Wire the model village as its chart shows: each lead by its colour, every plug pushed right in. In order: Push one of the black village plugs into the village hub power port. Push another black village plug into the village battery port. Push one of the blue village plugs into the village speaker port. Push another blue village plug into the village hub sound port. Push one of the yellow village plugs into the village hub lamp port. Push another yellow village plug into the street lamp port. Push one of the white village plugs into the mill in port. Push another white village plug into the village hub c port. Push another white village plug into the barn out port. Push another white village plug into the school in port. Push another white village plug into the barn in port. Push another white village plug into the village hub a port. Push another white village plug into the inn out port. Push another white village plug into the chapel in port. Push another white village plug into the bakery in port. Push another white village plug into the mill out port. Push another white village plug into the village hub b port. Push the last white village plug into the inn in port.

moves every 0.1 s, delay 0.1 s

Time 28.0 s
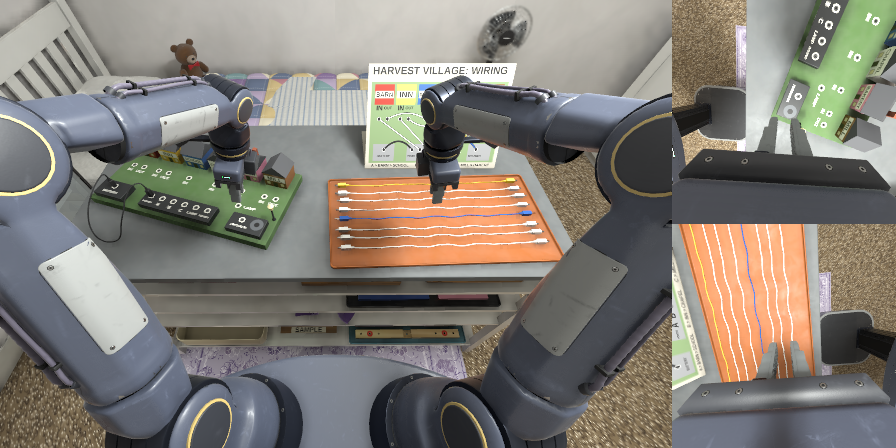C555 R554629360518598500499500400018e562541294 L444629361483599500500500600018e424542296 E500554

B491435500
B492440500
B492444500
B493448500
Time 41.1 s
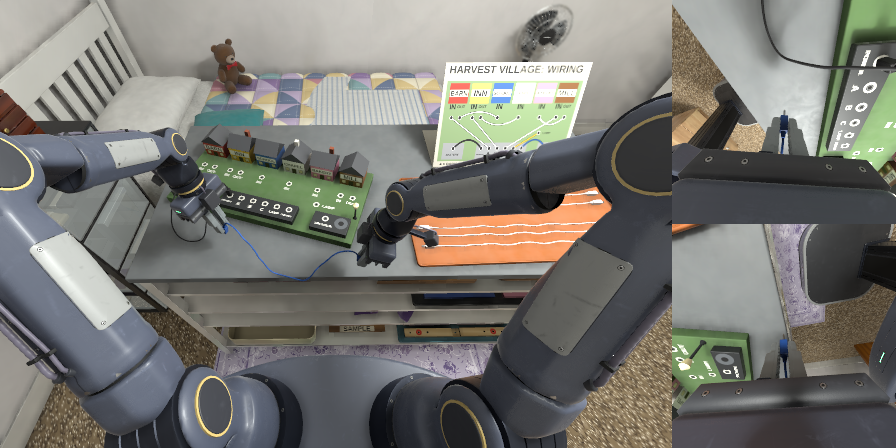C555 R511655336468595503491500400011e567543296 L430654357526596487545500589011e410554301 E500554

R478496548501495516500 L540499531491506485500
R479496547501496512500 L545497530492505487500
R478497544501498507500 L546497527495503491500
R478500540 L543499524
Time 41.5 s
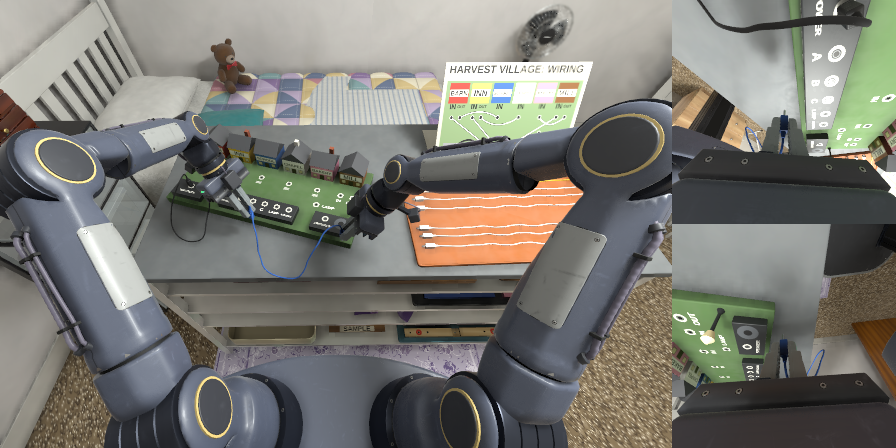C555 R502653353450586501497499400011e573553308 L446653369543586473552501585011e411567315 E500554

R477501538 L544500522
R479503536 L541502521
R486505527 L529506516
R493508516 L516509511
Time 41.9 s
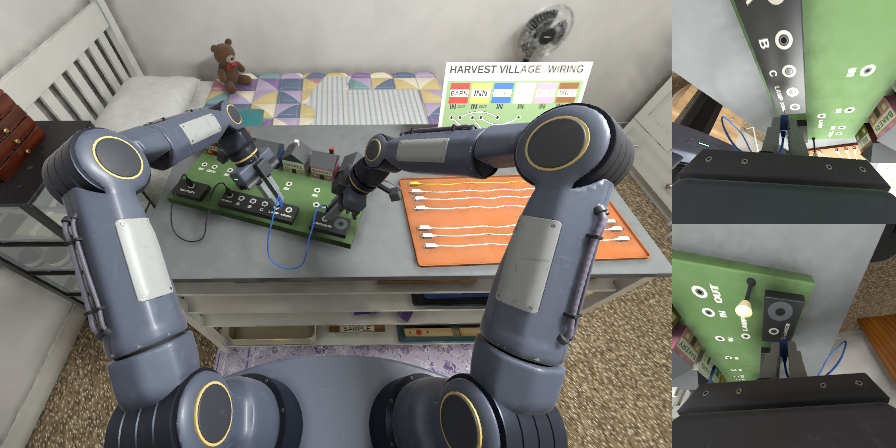C555 R493653368449586501497500400011e566561318 L463653377544585472553500585011e420573324 E500554

R499507508 L506507506
L502504503
R501502502500500501500
hold
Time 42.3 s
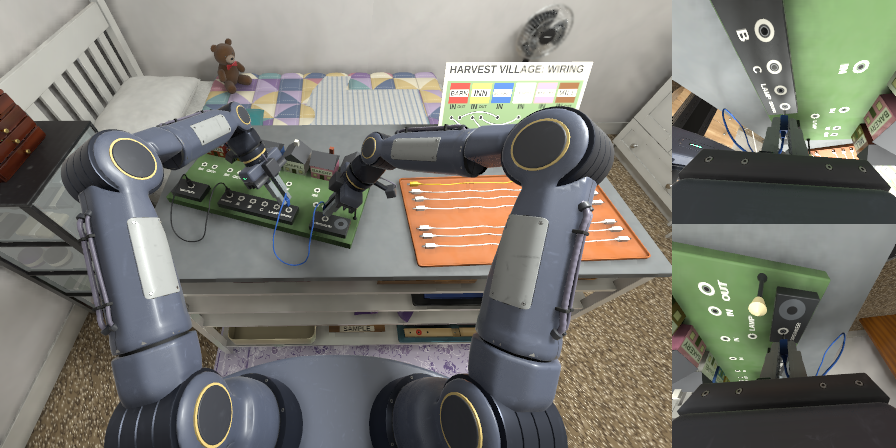C555 R492655371449586502497500400011e564564321 L466655379544586473553500585011e422576326 E500554

hold
hold
hold
hold
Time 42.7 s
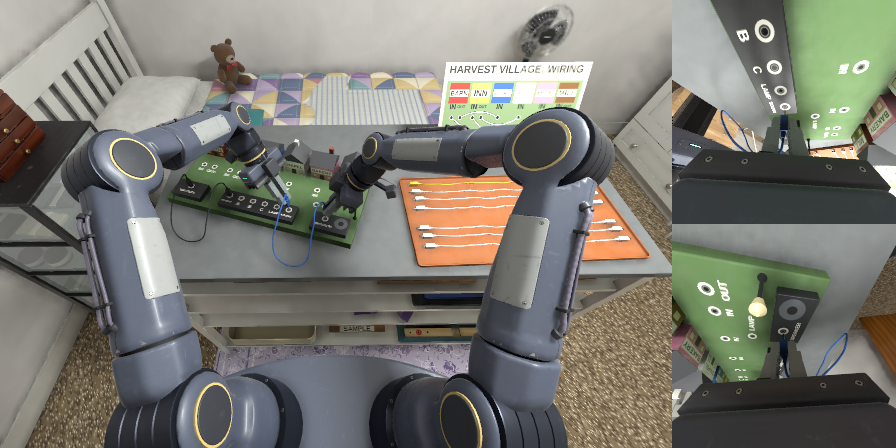C555 R492655371448585502497500400011e565564321 L466655379544586473553500585011e422576326 E500554

R499501501
L499501502
hold
hold
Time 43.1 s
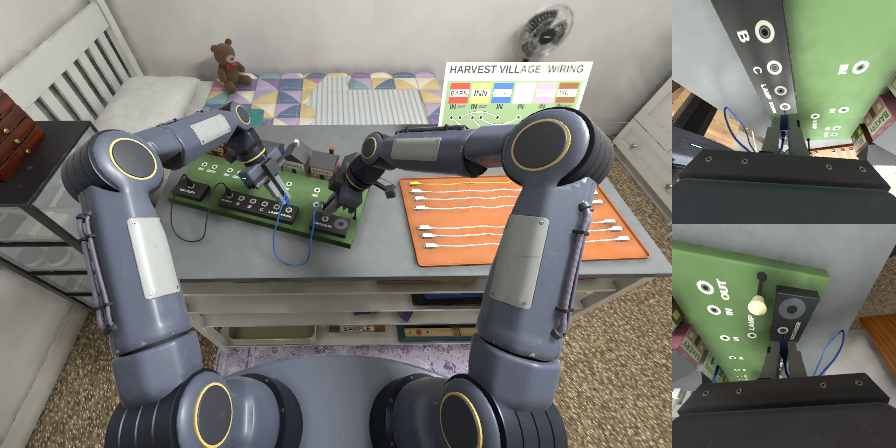C555 R492655371448585502497500400011e564564321 L465655379544586473553500585011e422576326 E500554

hold
hold
R500503501 L501503501
R500505501 L502505501
R501506501 L502507501
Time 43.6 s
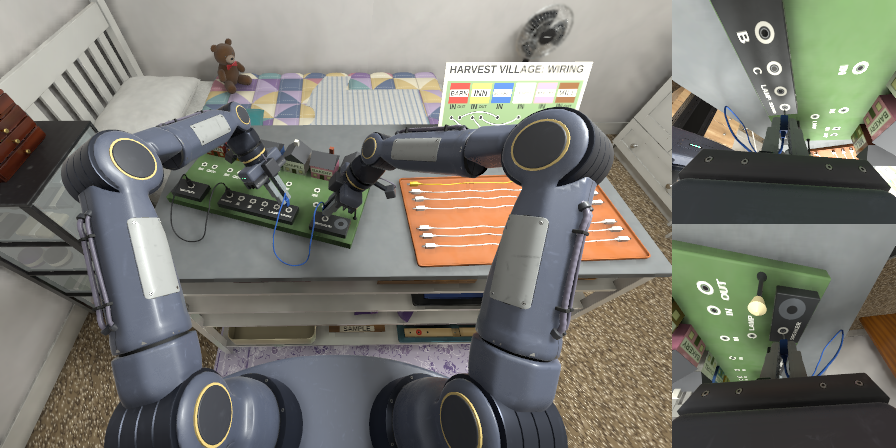C555 R492655371448585502497500400011e564564321 L465655379544586473553500585011e422576326 E500554

R501507501 L501508501
R500510501 L500511501
R500513501 L500513501
R500515501 L500515501
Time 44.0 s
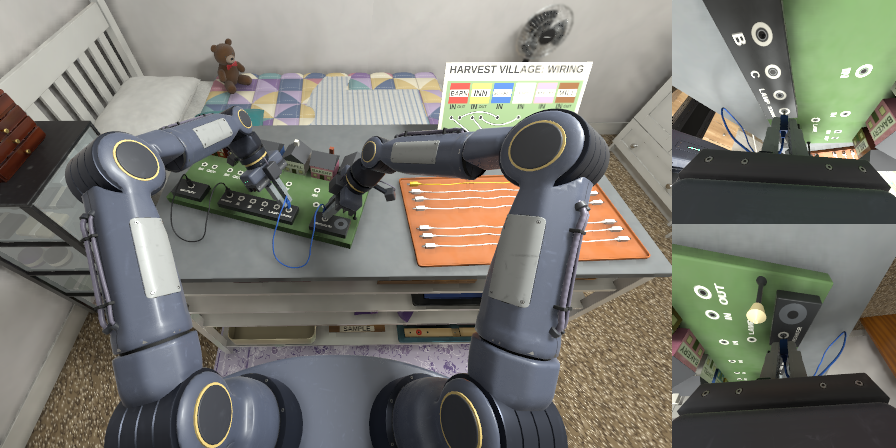C555 R492658371448585502496500400011e564565322 L466658379544585473553500585011e422577327 E500554

R500515501 L500514501
R500513501 L500513501
hold
L500508501
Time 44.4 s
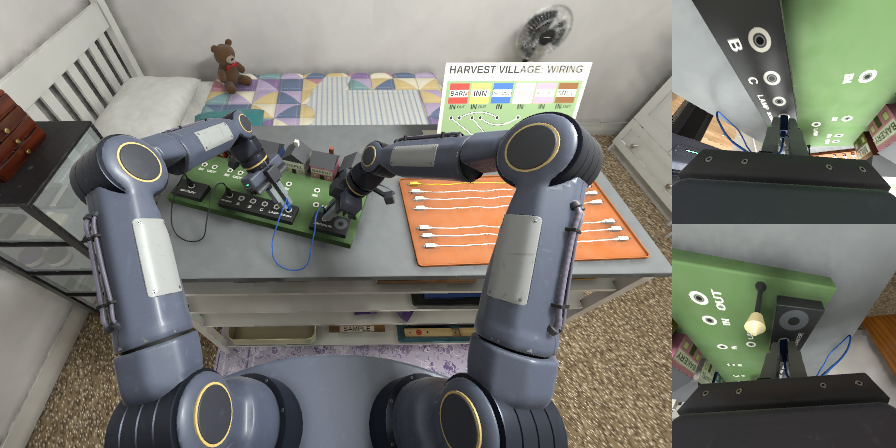C555 R492660372447585502497500400011e565567323 L466660379545585473553500585011e422579328 E500554

hold
R500507500 L500507501
R500504500 L500504501
R500501500 L500501501
hold
L500500501
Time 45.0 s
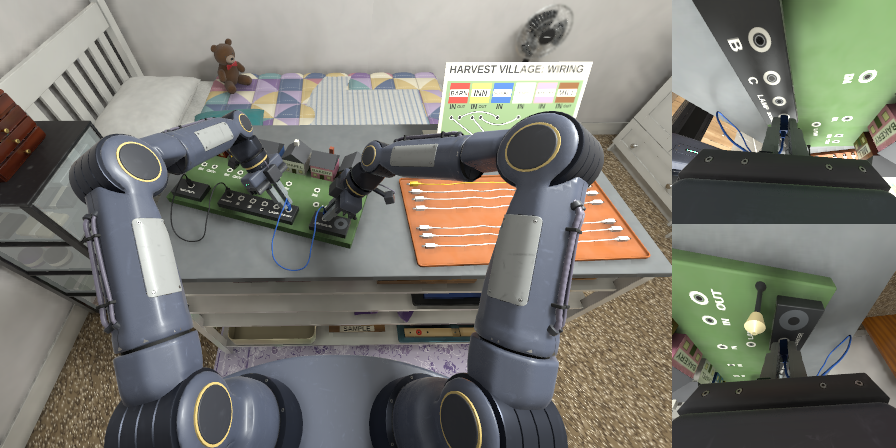C555 R492660371448585502496500400011e565567323 L466660379544585472553500585011e422579328 E500554

hold
hold
R500500501500500500510 L500500501500500500510
R500500501500500500507 L500500501500500500507
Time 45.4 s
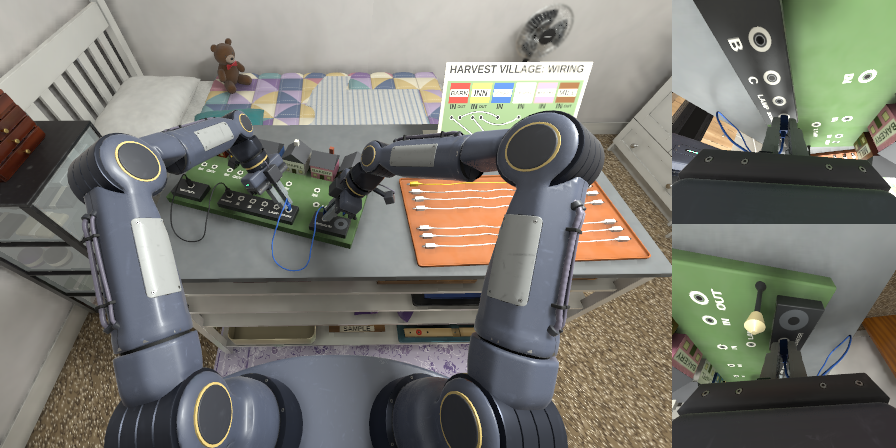C555 R492660371448585502496500400011e564566322 L466660379544586473552500585011e422578327 E500554

hold
hold
hold
R501502501 L500503501
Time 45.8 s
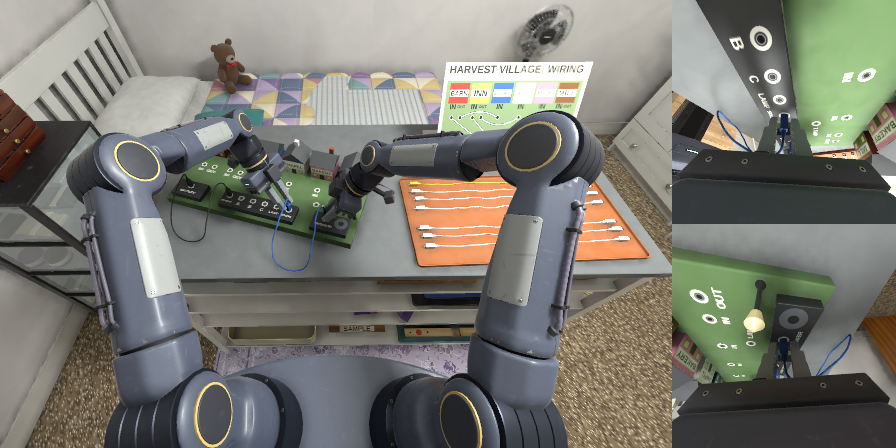C555 R492659371448585502496500400018e564566322 L466659379544586473552500585018e422578327 E500554

R503499501 L498498503
R506492501 L494490505
R510485501 L490480507
R512480500 L488473508501500501500
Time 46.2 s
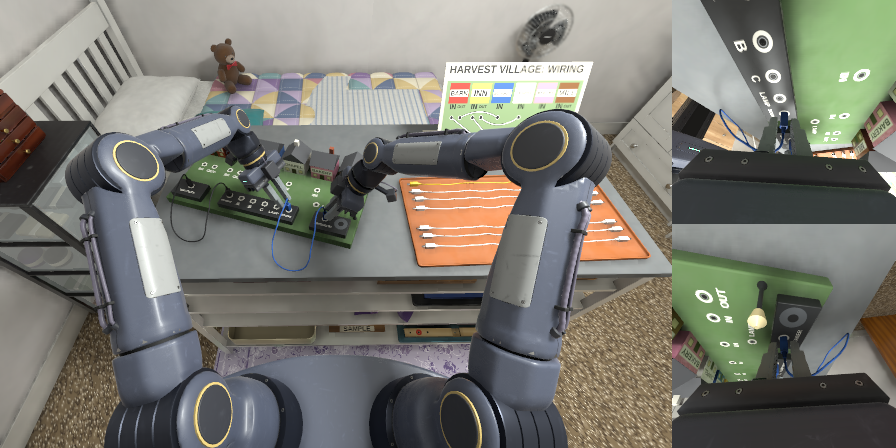C555 R493657371448585502496500400018e565565321 L464656380544586473552500585018e422578327 E500554

R512474500499500498500 L489465508502500504500
R511466501499500494500 L491456507504501507500
R511460501500500492500 L491455503505499509500
R512459500500500490500 L489462496505497511500
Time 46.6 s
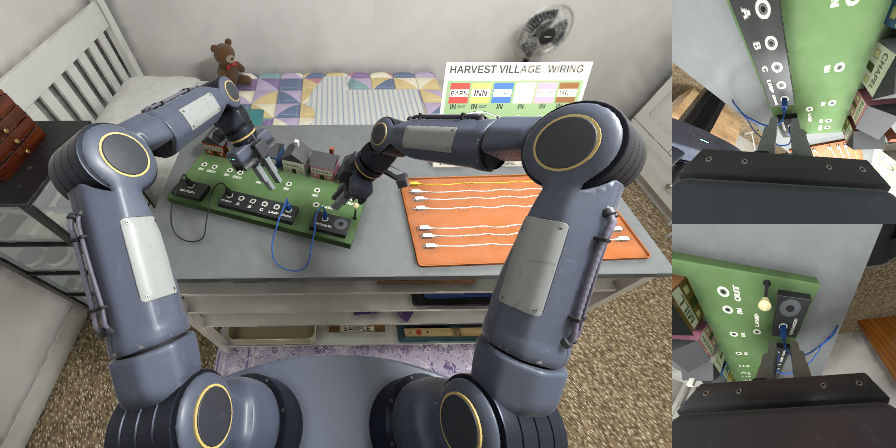C555 R498644371452588502496500400018e567559316 L460640382538589477553500585018e423571324 E500554

R518465498499500489500 L488475490504494512500
R527474497499499487500 L489486489504491513500
R537486494499499486500 L489495488504488513500
R543495492499499485500 L489498486504487513500
